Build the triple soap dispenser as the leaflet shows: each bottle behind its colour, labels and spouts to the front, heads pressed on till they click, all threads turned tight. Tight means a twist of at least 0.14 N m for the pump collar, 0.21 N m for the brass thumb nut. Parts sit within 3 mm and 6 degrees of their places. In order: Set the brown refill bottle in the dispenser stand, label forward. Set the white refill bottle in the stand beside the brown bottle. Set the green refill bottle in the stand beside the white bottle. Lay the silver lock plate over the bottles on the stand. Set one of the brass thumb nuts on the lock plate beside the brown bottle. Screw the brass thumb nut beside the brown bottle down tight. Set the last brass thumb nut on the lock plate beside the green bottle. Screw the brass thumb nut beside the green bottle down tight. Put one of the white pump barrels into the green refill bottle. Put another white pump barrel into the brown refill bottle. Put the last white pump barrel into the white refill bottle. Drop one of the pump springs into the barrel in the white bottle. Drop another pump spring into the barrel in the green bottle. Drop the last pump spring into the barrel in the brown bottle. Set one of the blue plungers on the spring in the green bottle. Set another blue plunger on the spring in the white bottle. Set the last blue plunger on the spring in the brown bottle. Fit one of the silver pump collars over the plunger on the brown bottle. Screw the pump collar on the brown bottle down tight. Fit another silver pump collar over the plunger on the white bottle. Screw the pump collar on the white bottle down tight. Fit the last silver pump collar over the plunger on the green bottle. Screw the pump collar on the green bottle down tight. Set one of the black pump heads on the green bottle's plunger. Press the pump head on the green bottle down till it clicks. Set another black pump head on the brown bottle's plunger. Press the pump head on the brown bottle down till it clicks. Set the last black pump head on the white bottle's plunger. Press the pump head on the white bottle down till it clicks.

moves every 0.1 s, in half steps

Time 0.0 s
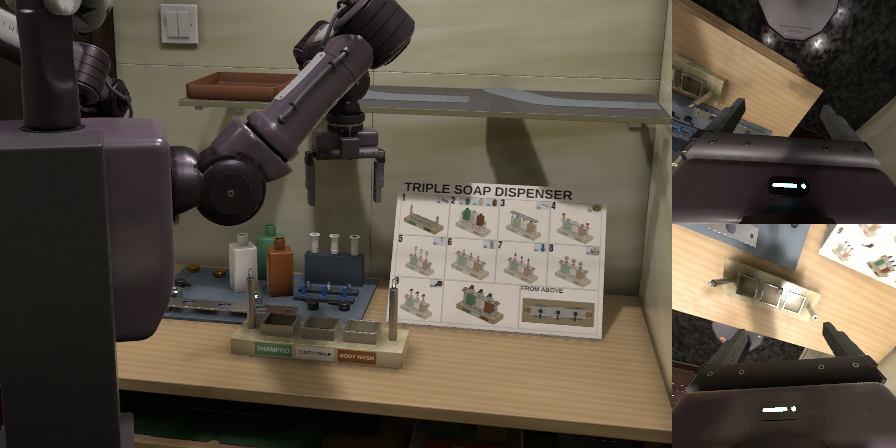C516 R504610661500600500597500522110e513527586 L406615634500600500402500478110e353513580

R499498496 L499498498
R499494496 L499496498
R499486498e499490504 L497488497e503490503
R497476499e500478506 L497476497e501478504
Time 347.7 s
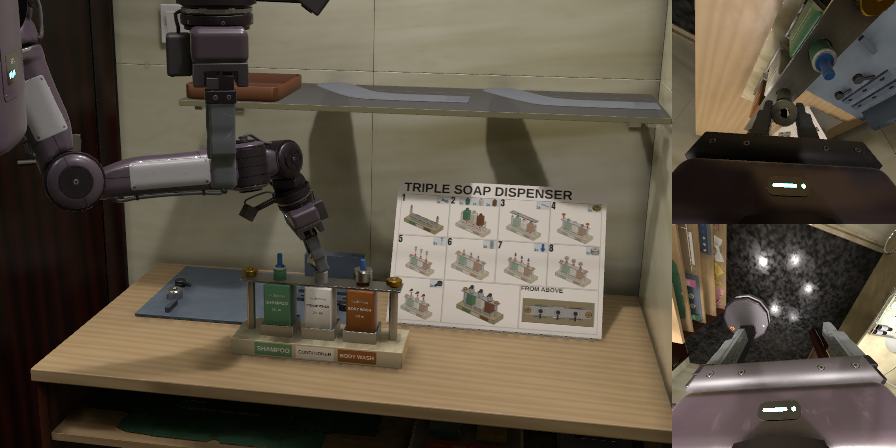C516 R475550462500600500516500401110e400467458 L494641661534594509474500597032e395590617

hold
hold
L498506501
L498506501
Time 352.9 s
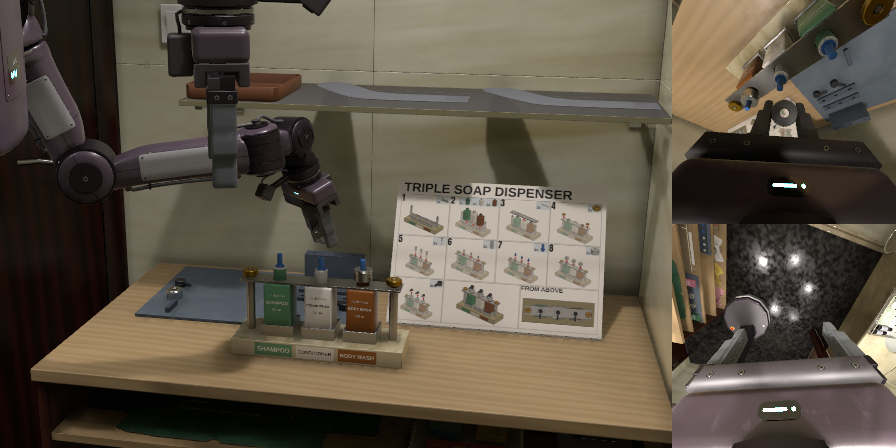C516 R475550462500600500516500401110e400467457 L496630665528594521440500580032e398588628

L499498504502492499500
hold
hold
L498498501501508504500
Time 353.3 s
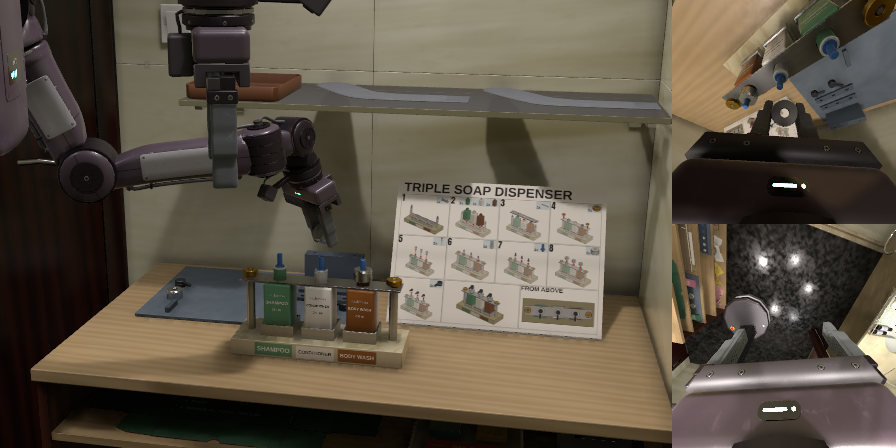C516 R475550462500600500516500401110e400467457 L496630665527594522439499579032e399588629

L497500499505514507500
L497500499510520509500
L497502499513524512500
L499502496513526517500
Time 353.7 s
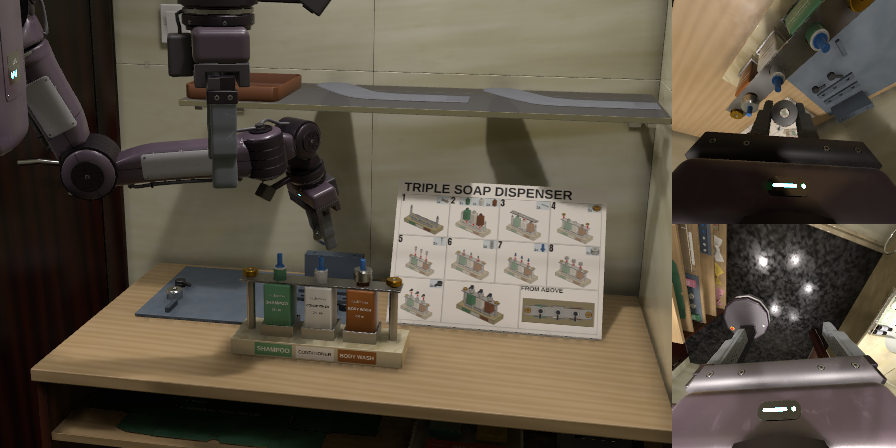C516 R475550462500600500516500401110e400467457 L496630665523594526453487587032e399587633

L499500496513528517500
L497500499513530517500
L497502497513530517500
L497502497511528517500
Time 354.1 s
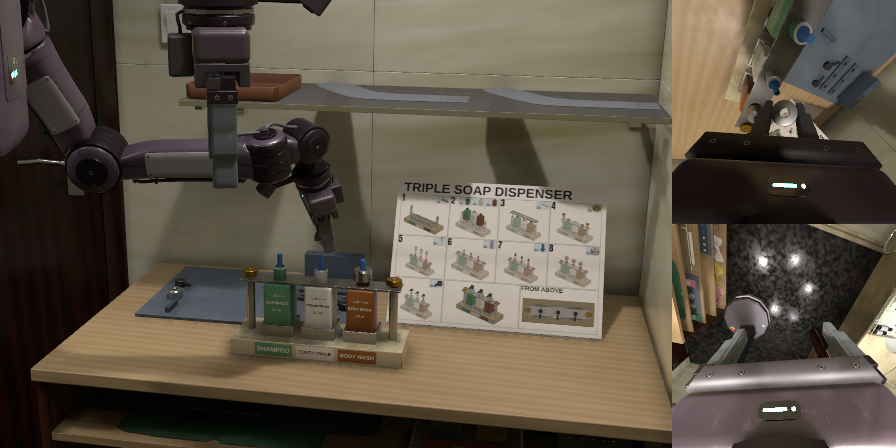C516 R475550462500600500516500401110e400467457 L497631664517594530474475593032e400586638

L497500497511528517500
L499500496511530517500
L499500498509530520500
L497502499509528520500
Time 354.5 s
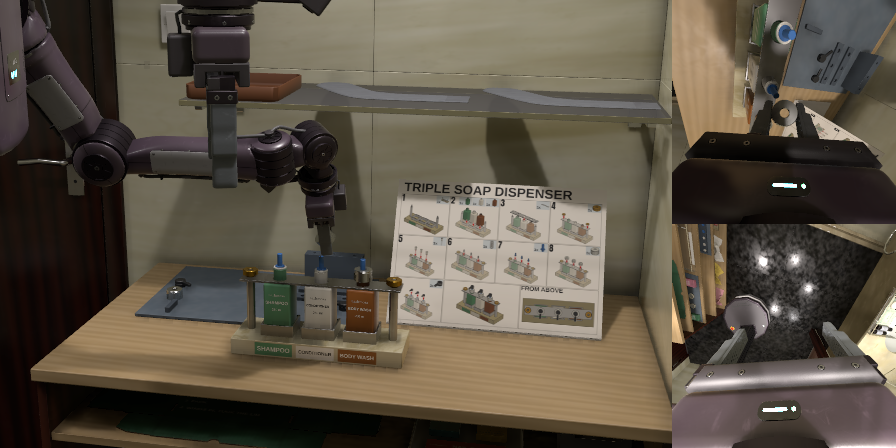C516 R475550462500600500516500401110e400467457 L497631663510593536503464593032e402583642

L499502496509528520500
L497500497509528520500
L497500497507528519500
L497500497506528521500
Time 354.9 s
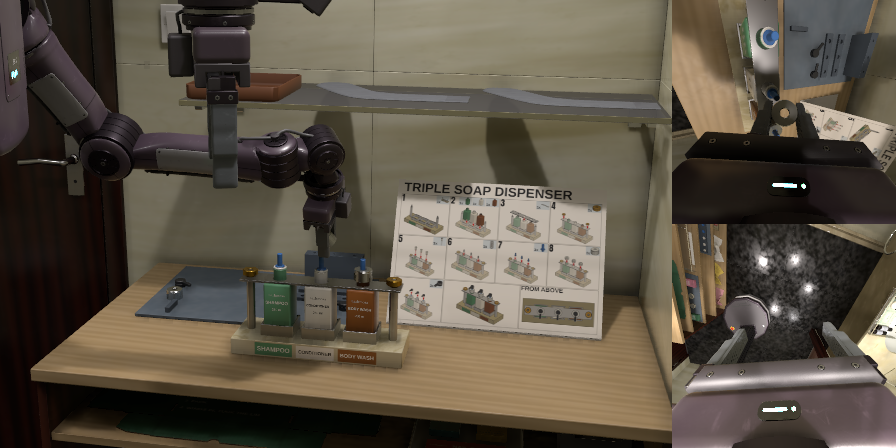C516 R475550462500600500516500401110e400467457 L497632662503591540529461587032e405581644

L499500496506528521500
L499500498508528521500
L497502497506526521500
L497500497506526523500
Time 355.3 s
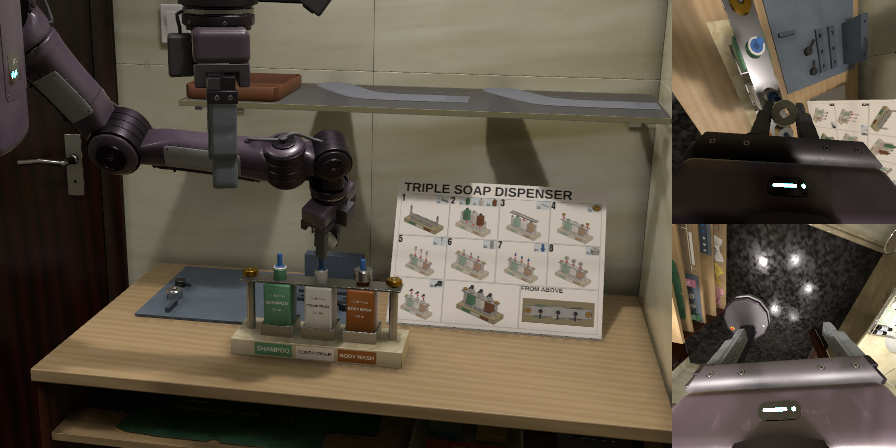C516 R475550462500600500516500401110e399467457 L497632661497589545553464576032e408579644

L499500496505528524500
L499500496504528522500
L497500497504526522500
L497500497503526525500
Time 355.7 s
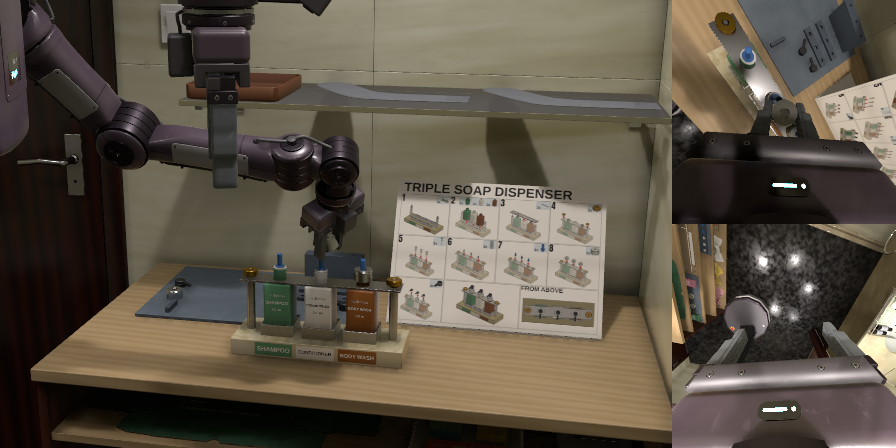C516 R475550462500600500516500401110e399467457 L497633660490586549574473562032e412577644

L499500496503526525500
L499500496503524525500
L497500497503524525500
L497500497500524523500
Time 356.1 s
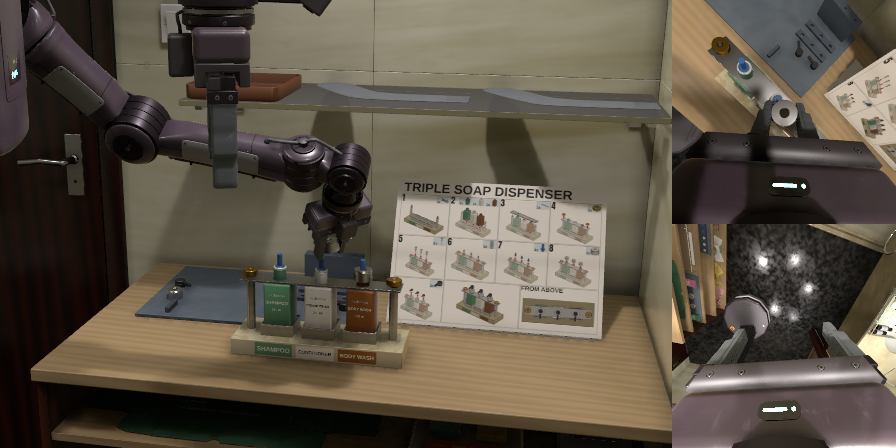C516 R475550462500600500516500401110e399467457 L497633658484583554588488545032e416574642

L497500499499522522500
L497498499500518517500
L496498499500512513500
hold
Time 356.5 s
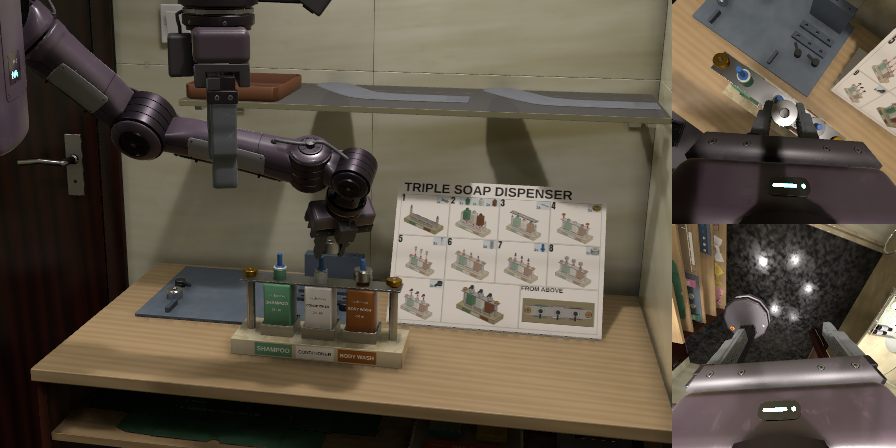C516 R475550462500600500516500401110e399467457 L497633658480581556594499534032e419572640

hold
L496500501500500500500
hold
L495500504
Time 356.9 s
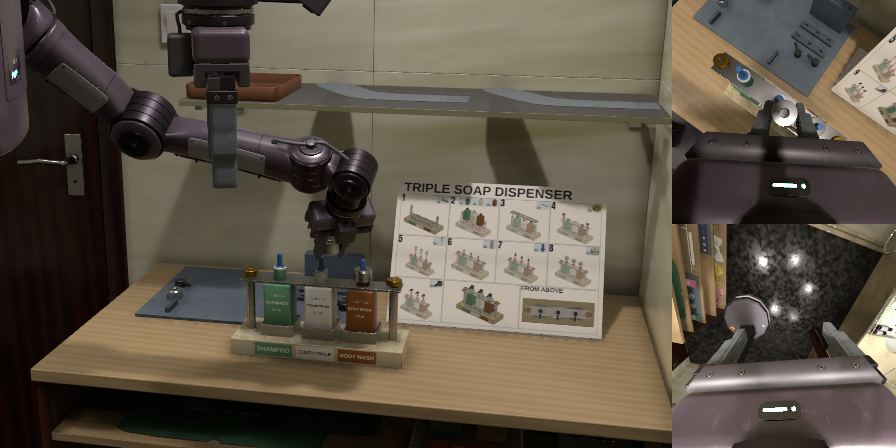C516 R475550462500600500516500401110e399467457 L497633658480580556594500534032e419571640

L488506515
L480514527503500501500
L478518527
L482522521
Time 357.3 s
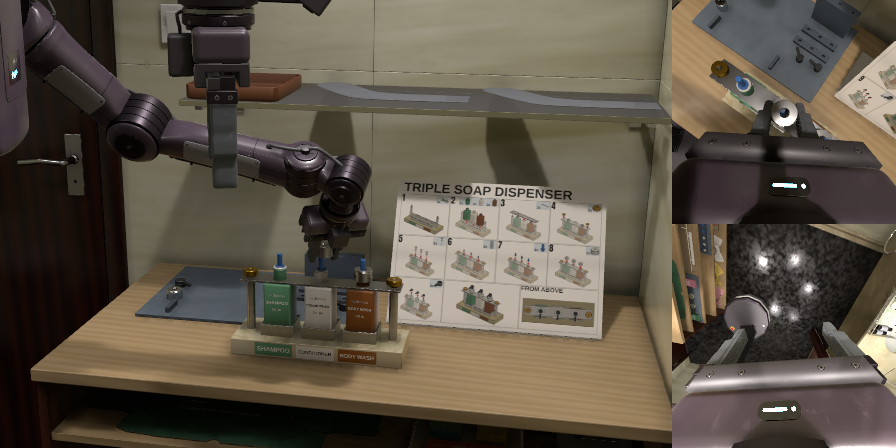C516 R475550462500600500516500401110e399467457 L494637663479580557594500534032e417573642

L490522512
L493522505
L496520501
L498518501500504500500
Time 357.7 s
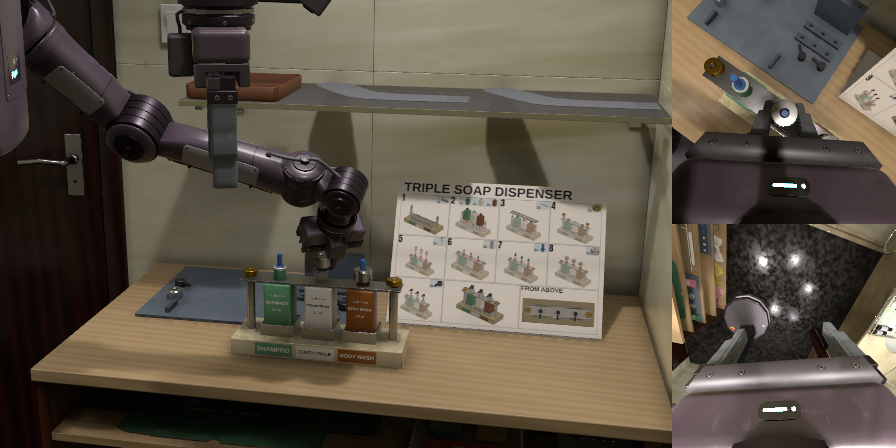C516 R475550462500600500516500401110e399467457 L493642664480580557594500534032e417573642

L501512502500516500500
L499506503500528500500
L497506503500534500500
L497508503500536500500
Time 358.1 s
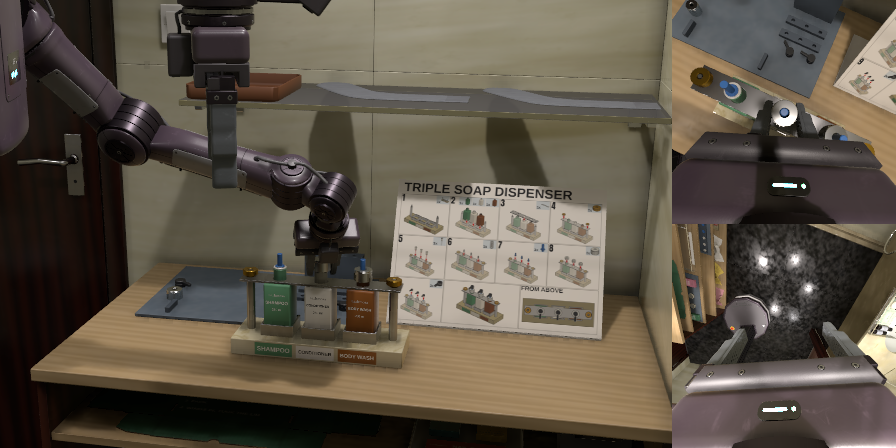C516 R475550462500600500516500401110e399467457 L494643664492579561599500513032e412575645

L499510503498538501500
L499514504498534501500
L499514504498520501500
hold
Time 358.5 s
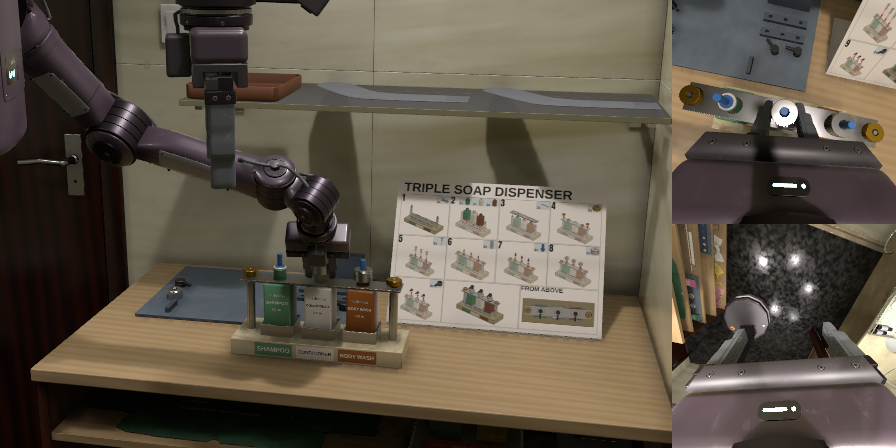C516 R475550462500600500516500401110e400467457 L494645664504580560600500493032e407577650

hold
hold
L499502503500500500510
hold
hold
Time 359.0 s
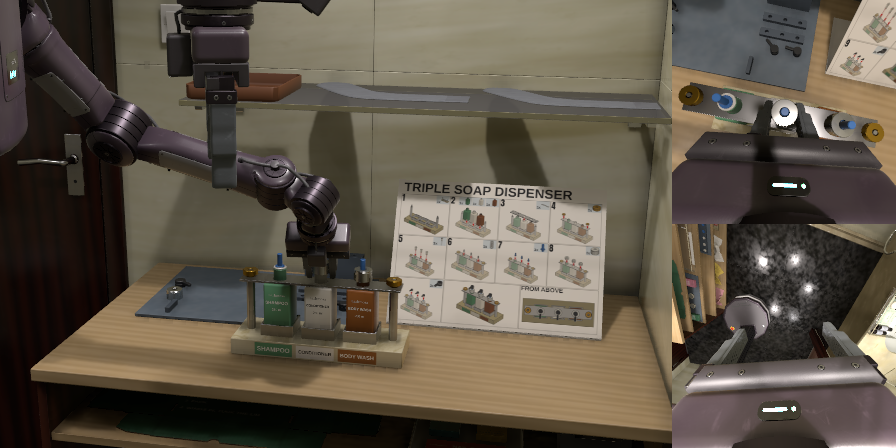C516 R475550462500600500516500401110e400467457 L494645664504579561600500493032e407577651

hold
hold
hold
L498496501497500499500
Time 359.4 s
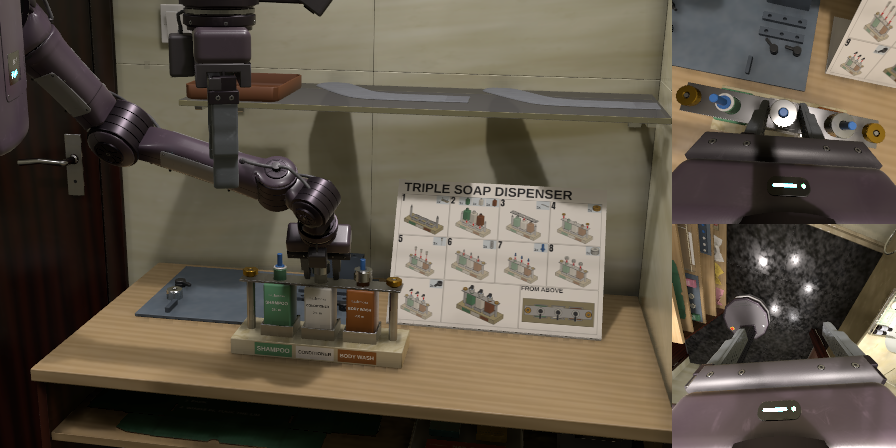C516 R475550462500600500516500401110e400467457 L494645664504580560600501493042e407577650

L496496499491500499500
L496496499485500501500
L496496499477500502500
L497496497469500503500
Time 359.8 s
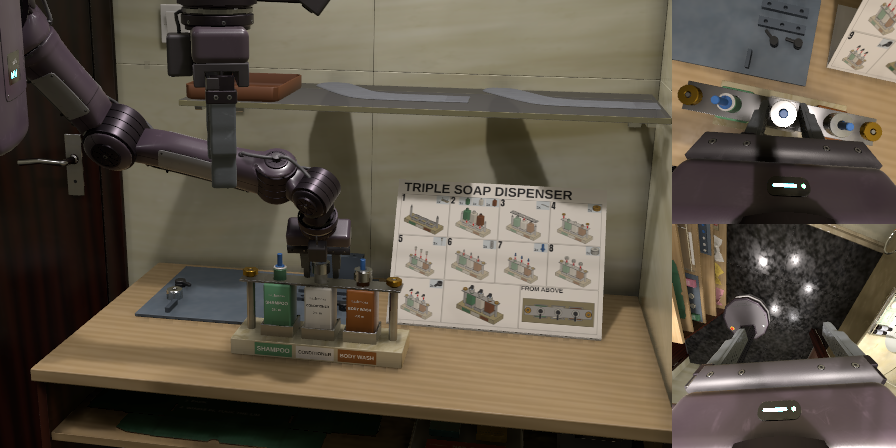C516 R475550462500600500516500401110e399467457 L494645663504586551600500493042e405579650

L499496496467500502500e491520469
L497496497465500502500
L494494496465500502500
L497492497465500502500
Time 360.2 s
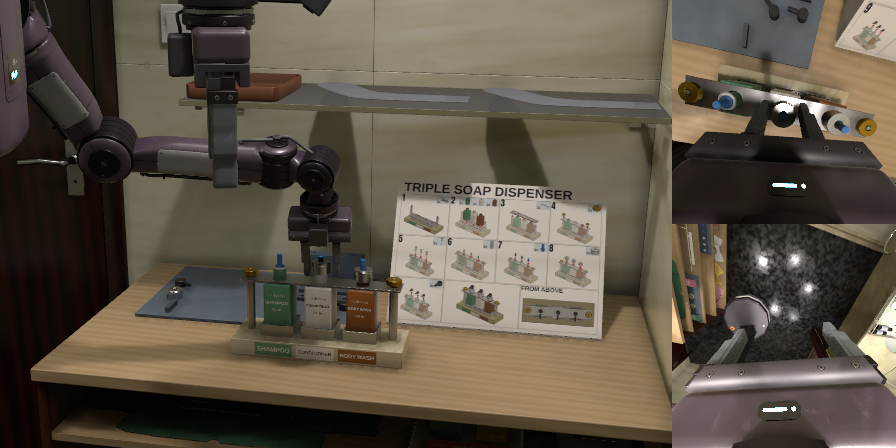C516 R475550462500600500516500401110e399467457 L494644662502596526600500493042e403583642

L497494497467500502500
L499494496468500501500
L497494497475500503500
L497494499483492500500
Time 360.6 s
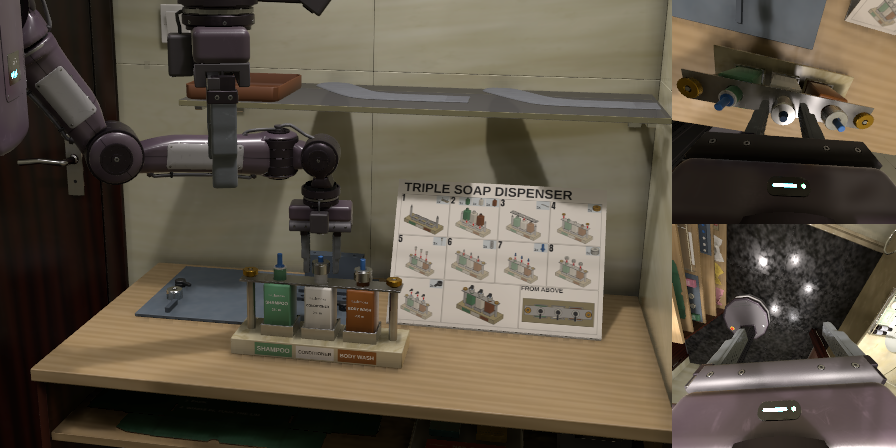C516 R475550462500600500516500401110e399467457 L494643661500600503600500493042e407582637

L497496499491458499500
L496496501498420501500
L496498501500404500500
L498500501502402499500
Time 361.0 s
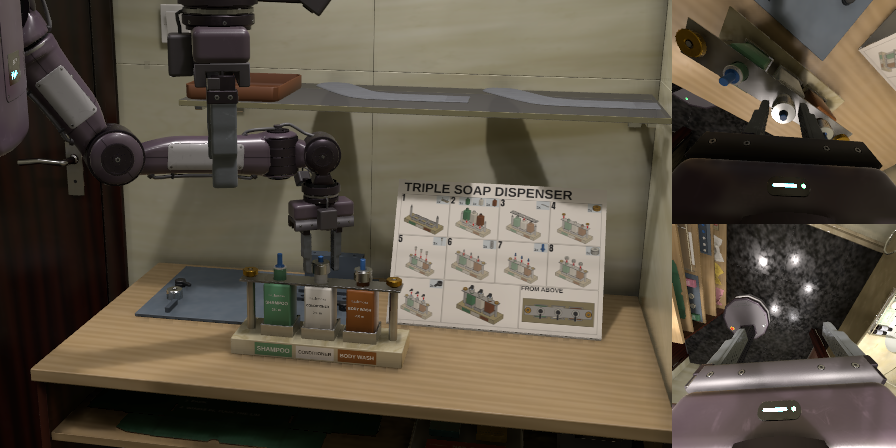C516 R475550462500600500516500401110e399467457 L494642661501600499590500543042e407583634

L499500503500402500500
L499498503500402500500
L498498501500404500500
L496500501500404500500
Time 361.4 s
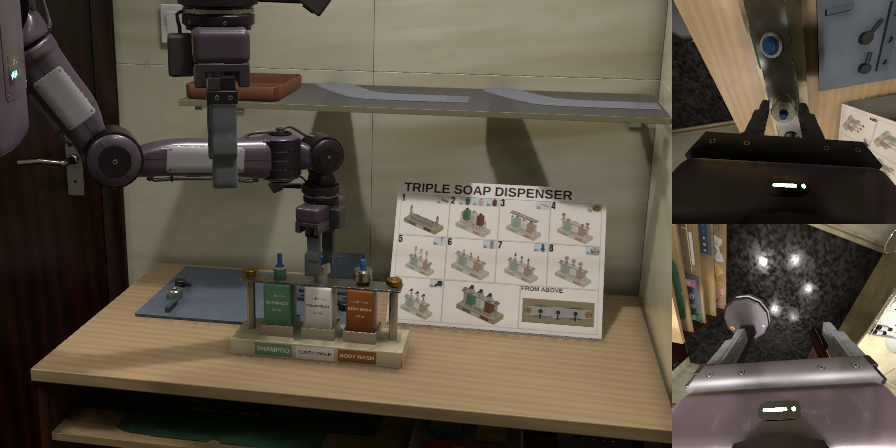C516 R475550462500600500516500401110e399467457 L494642661501600500536500593042e407583632

L496498501500402500500
L497498503500402500500
L497500503501404502500
L498498501501404502500
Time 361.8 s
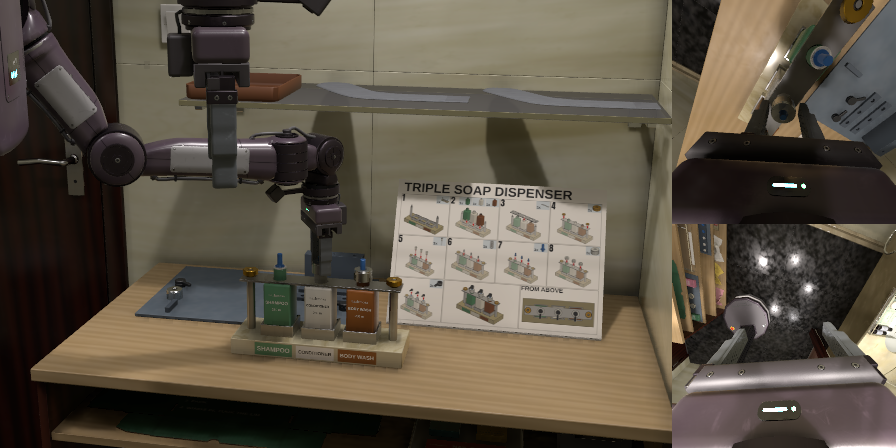C516 R475550462500600500516500401110e399467457 L494642661501600501462500592042e410581631

L498498501500402500500
L496498501500402500500
L496500501500404500500e536474487
L496498501500404500500
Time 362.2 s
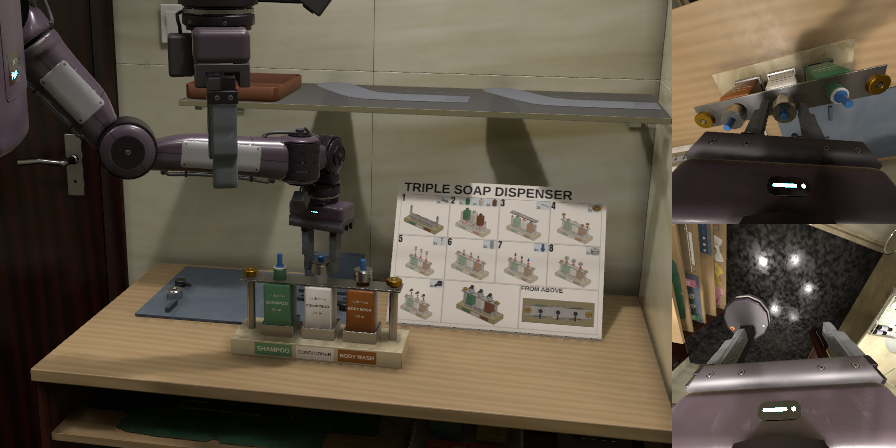C516 R475550462500600500516500401110e399467457 L494642661500600501409500540042e416578629

L496498501500402500500
L496498501500402500500
L496498499501404502500
L496498501501410502500
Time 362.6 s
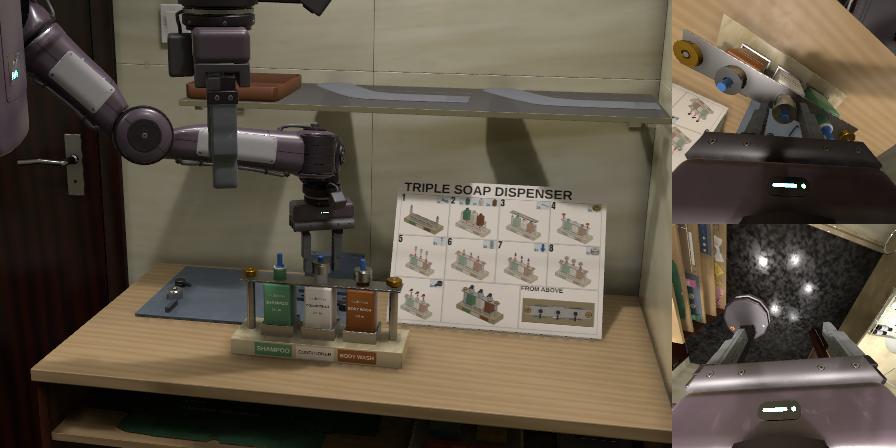C516 R475550462500600500516500401110e399467457 L494642661499600501406499466042e422572626

L496498501500444500500
L496498501
hold
L496498501500502500486
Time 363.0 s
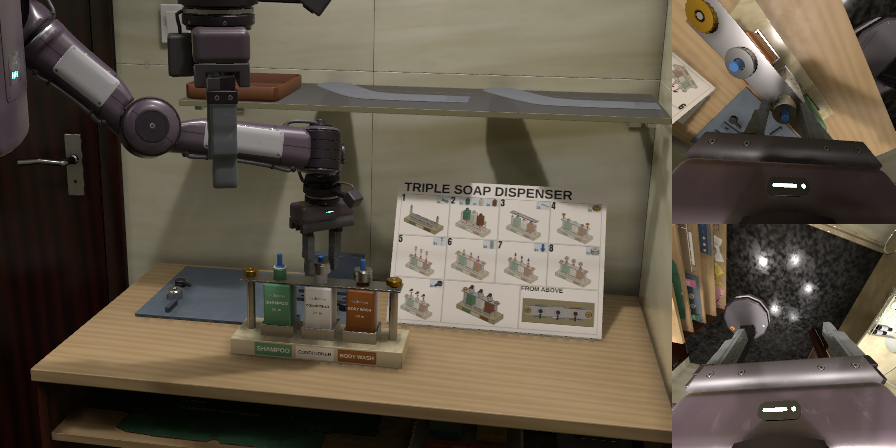C516 R475550462500600500516500401110e399467457 L494642661499600500417499444042e424570625

hold
hold
hold
hold
hold
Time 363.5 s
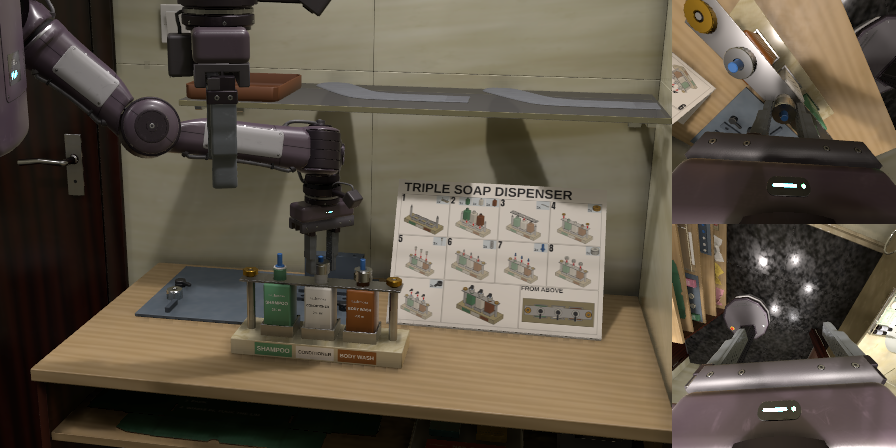C516 R475550462500600500516500401110e399467457 L494642661499600500417499444032e424570625

L497498503500508500500
L497498503500546500500
L497498503500586500500
L497498503500604500500
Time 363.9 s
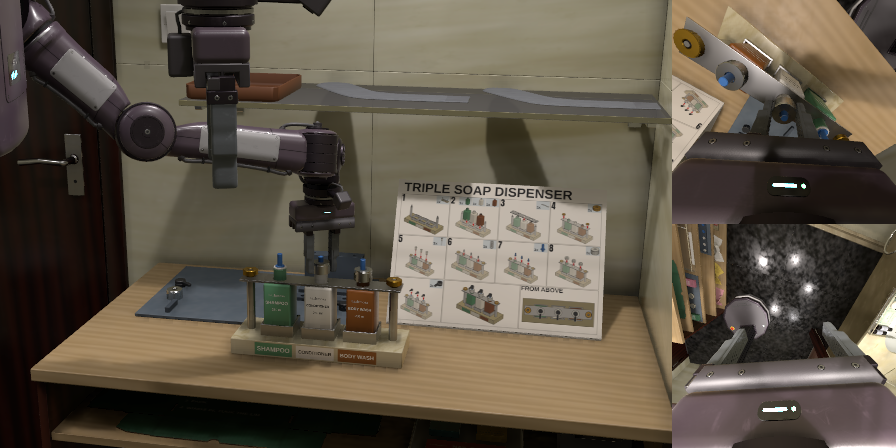C516 R475550462500600500516500401110e399467457 L494642661499600501403499476032e422572626

L499498503500608500500
L499498503500608500500
L499498503499608498500
L499498503499608498500
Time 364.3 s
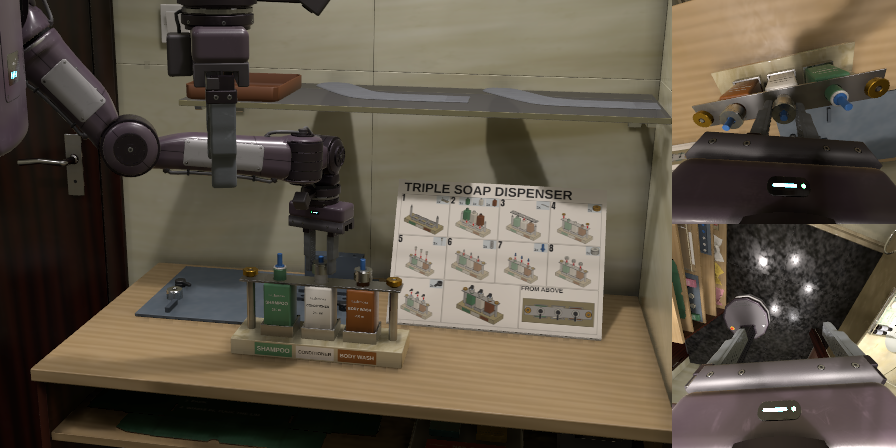C516 R475550462500600500516500401110e399467457 L494642661500600501417500555032e415578629

L499498503500608500500
L499498503502606499500
L499498503501606497500
L499498503500608500500
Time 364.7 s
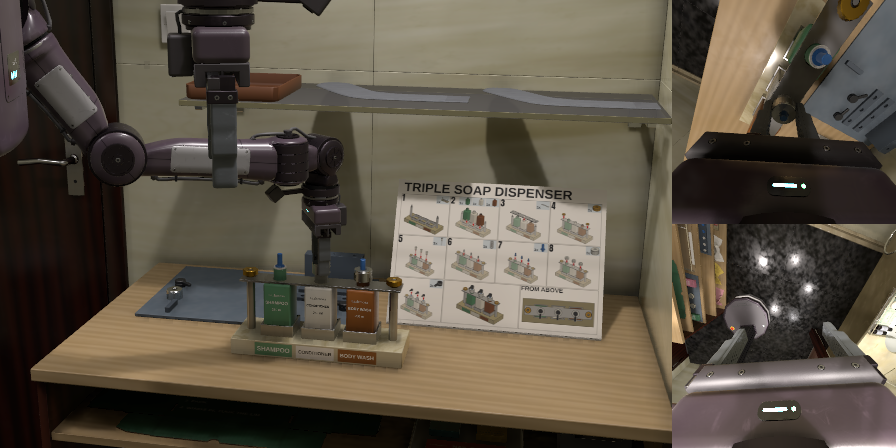C516 R475550462500600500516500401110e400467457 L494643661501600501484500599032e409582631

L499498503500608500500
L499498503500606500500
L499498503499606498500
L498498501499606498500
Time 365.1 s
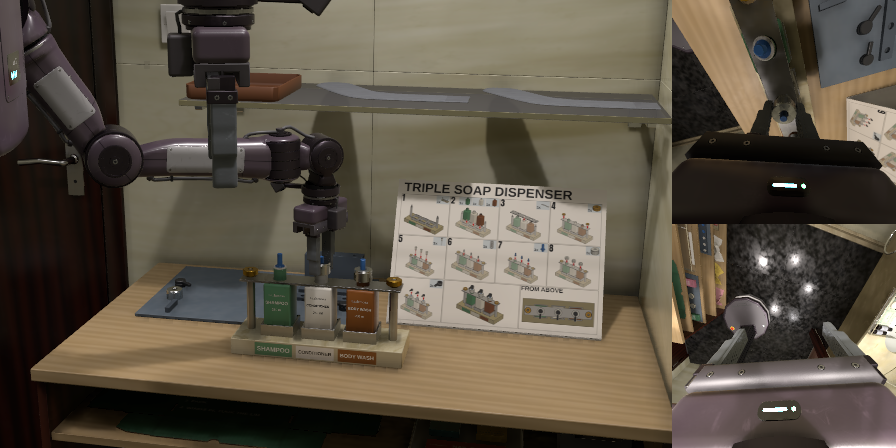C516 R475550462500600500516500401110e400467457 L494643661501600499563500578032e407583633

L498498501500606500500
L498498501500606500500
L498498501499600498500
L498498501499560498500
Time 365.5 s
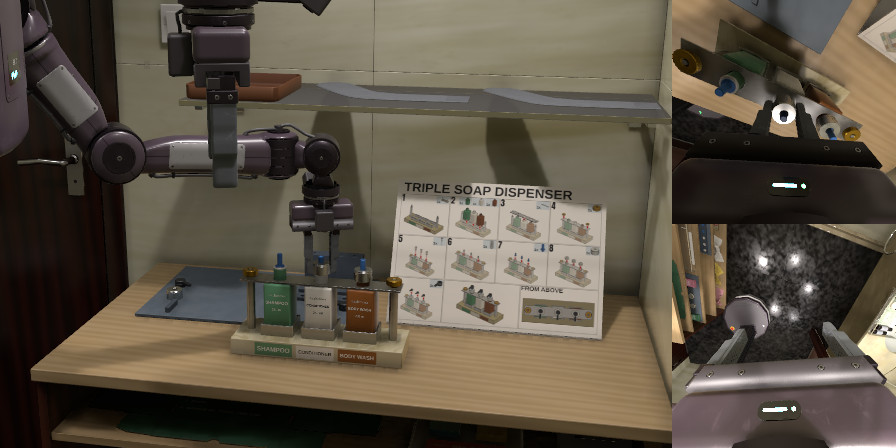C516 R475550462500600500516500401110e399467457 L494643661500600499600500509032e408582636

L498498501500520500500
hold
hold
L498498501499498498510
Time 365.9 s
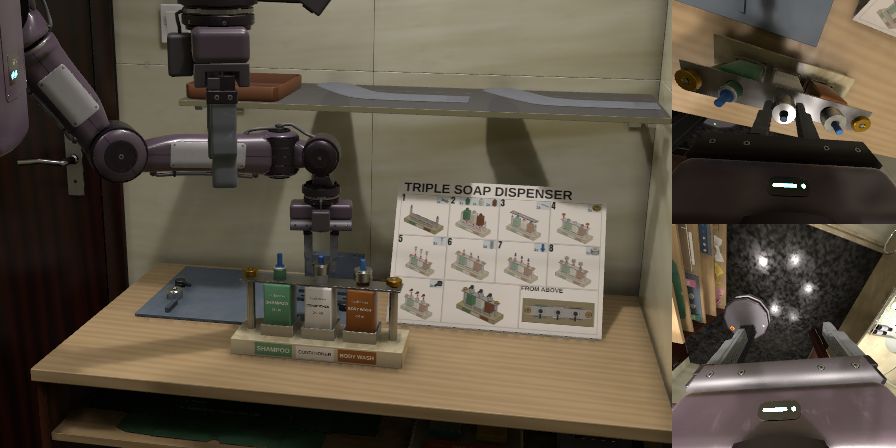C516 R475550462500600500516500401110e399467457 L494643661500600499600500500032e408582636

L498498501499498498509
hold
L498498501500500500500
hold
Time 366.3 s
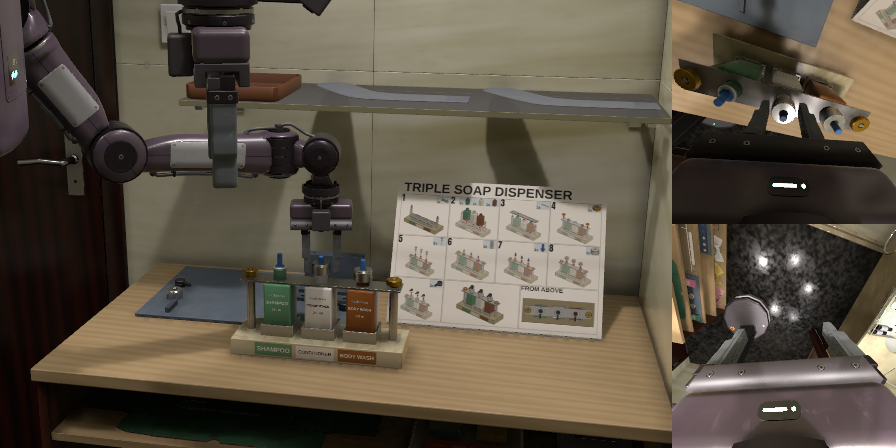C516 R475550462500600500516500401110e399467457 L494643661500600499600500500041e408582636

hold
L496500501500476500500
L496500501500434500500
L496498501500408500500
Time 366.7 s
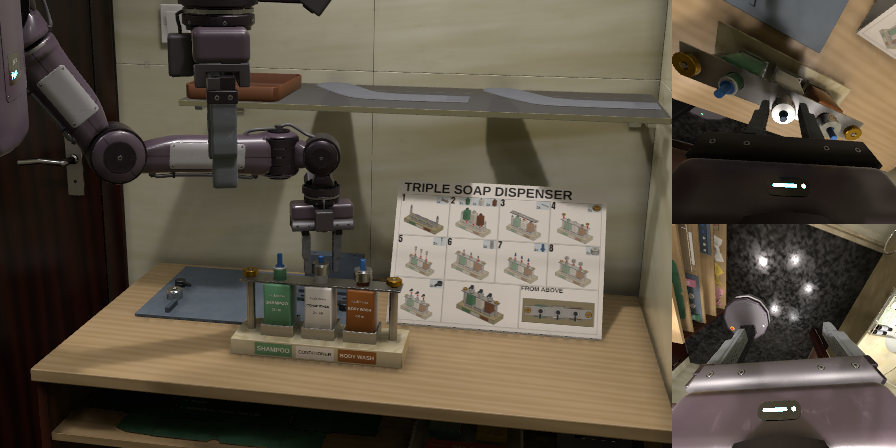C516 R475550462500600500516500401110e399467457 L494643661500600499597500524041e408582635

L498498501500400500500
L498500501502398499500
L496500501502400499500
L496498501500400500500
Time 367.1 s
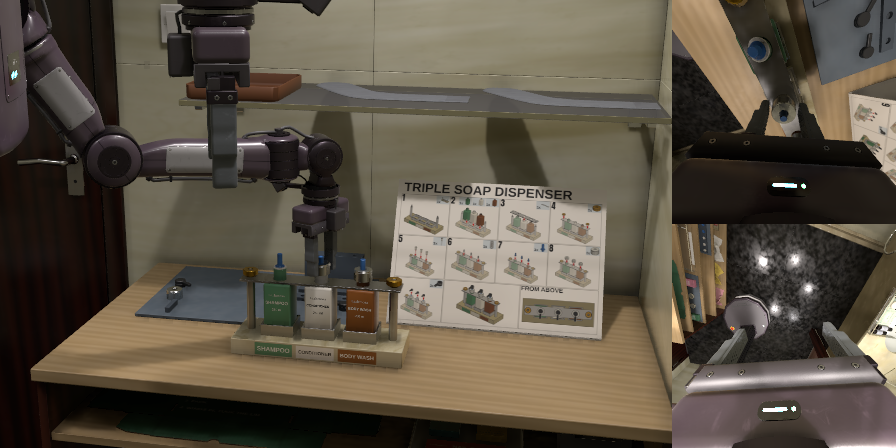C516 R475550462500600500516500401110e399467457 L494643661501600500552499585041e407583633

L499498503500398500500
L498498501500400500500
L496500501500400500500
L496500501500400500500e526482490
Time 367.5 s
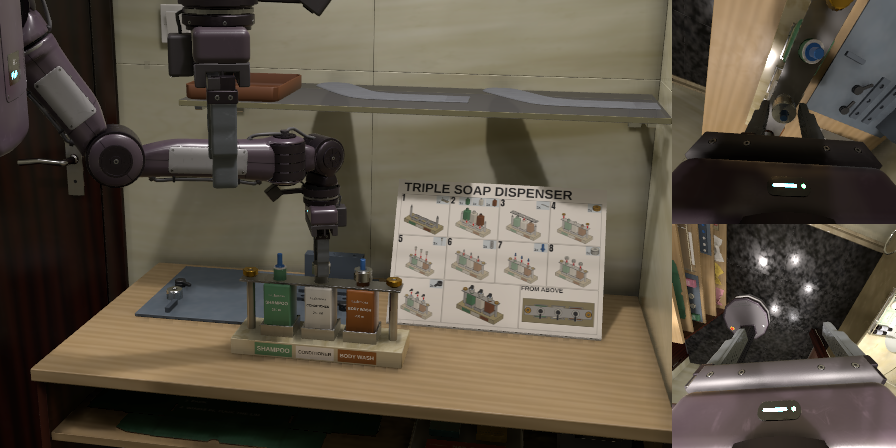C516 R475550462500600500516500401110e399467457 L494643661501600501476499597041e409582631

L497498503500400500500
L496498501500400500500
L496498501500398500500
L496498501500398500500
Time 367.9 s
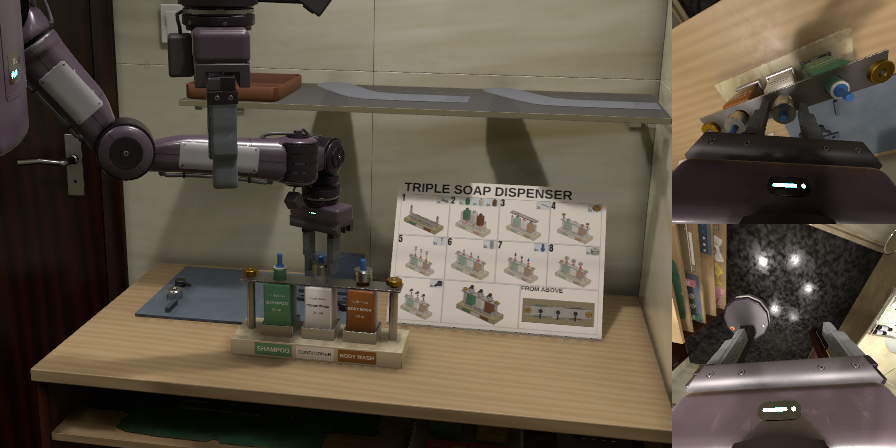C516 R475550462500600500516500401110e399467457 L494643661500600501414500552041e414578629

L496498501500400500500
L496498501500400500500
L498498501500400500500
L498498501500400500500
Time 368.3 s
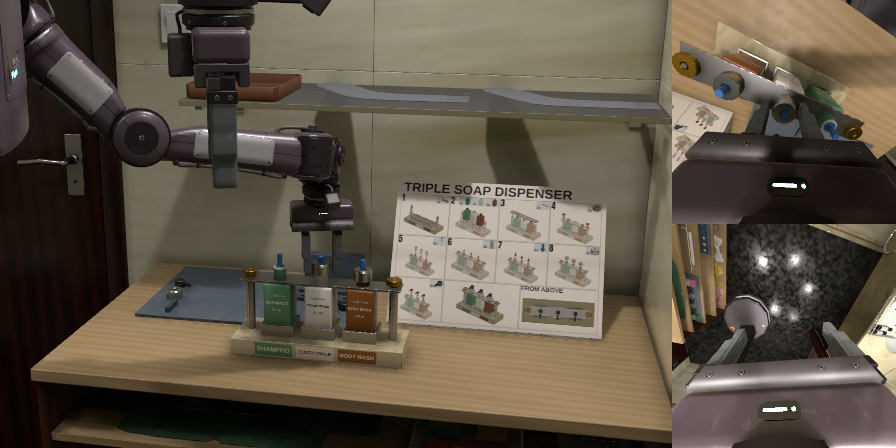C516 R475550462500600500516500401110e399467457 L494643661500600501403500476041e421573626

L496498501500400500500
L496498501500400500500
L496498501500400500500
L496498499500400500500
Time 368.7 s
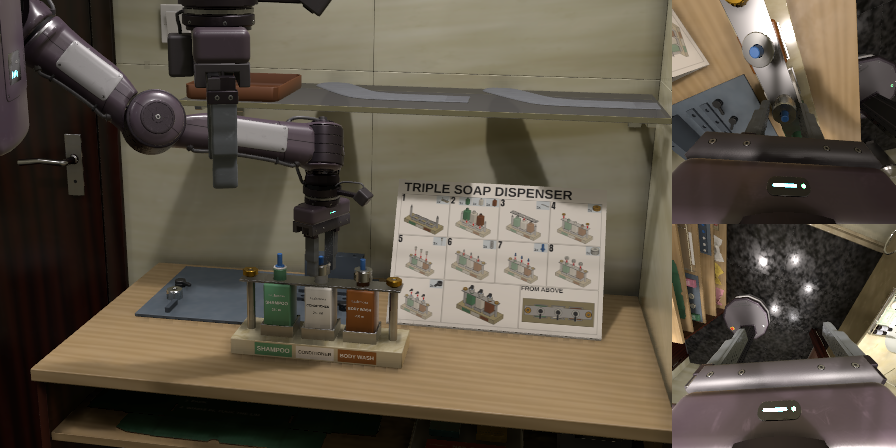C516 R475550462500600500516500401110e399467457 L494643661499600500448500415041e427567624

L496498501500398500500
L498498501500422500500
L496498501500464500500
hold
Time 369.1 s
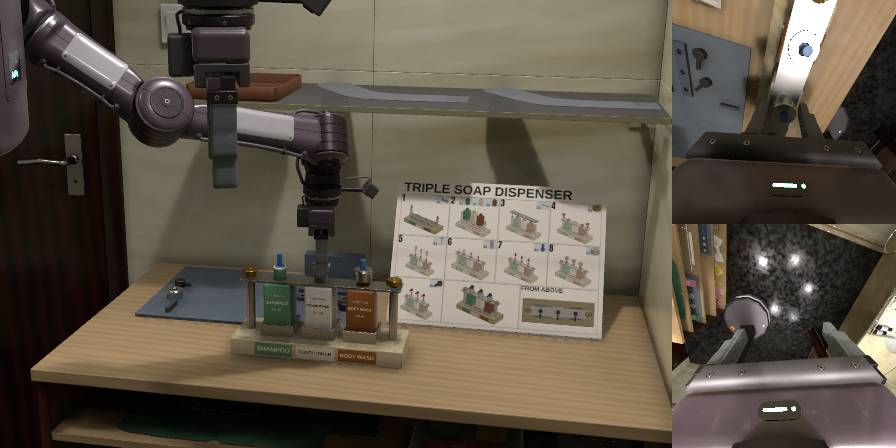C516 R475550462500600500516500401110e399467457 L494643661499600499501499400041e430563623

hold
L496498501500502500487
hold
hold
